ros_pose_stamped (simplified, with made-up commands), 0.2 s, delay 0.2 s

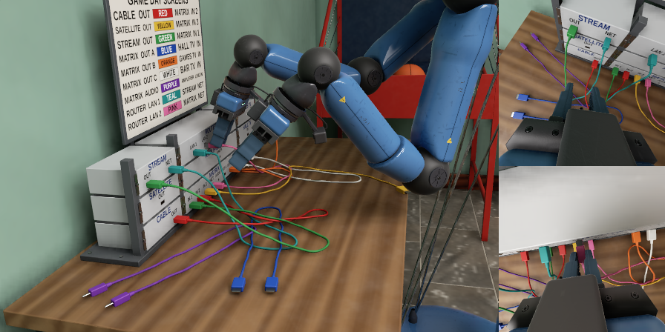R 612 210 151, 41 1 -91, 1 -100 0, 14. L 484 423 175, 67 12 -73, 18 -98 0, 32. Base. Camera 168 1279 446, 31 -90 -30, -95 -31 -6
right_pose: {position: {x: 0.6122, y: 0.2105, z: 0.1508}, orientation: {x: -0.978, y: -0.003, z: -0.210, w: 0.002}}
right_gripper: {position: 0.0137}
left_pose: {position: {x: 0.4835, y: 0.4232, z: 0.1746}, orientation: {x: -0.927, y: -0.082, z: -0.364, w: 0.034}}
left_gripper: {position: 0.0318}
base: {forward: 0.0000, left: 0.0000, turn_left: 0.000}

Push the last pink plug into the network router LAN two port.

right_pose: {position: {x: 0.6169, y: 0.2107, z: 0.1505}, orientation: {x: -0.978, y: -0.003, z: -0.210, w: 0.003}}
right_gripper: {position: 0.0000}
left_pose: {position: {x: 0.4837, y: 0.4233, z: 0.1744}, orientation: {x: -0.927, y: -0.082, z: -0.364, w: 0.034}}
base: {forward: 0.0001, left: 0.0000, turn_left: 0.000}
